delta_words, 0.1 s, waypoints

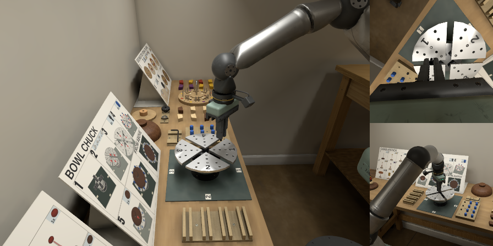R 110 412 640, 0 100 0, -68 1 -73, 9. Base. Camera 556, -1 50 87, 100 2 0

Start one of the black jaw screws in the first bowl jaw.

R left 4 down 16 near 14 tipnear 1 ccw 19 close 9 B500500500
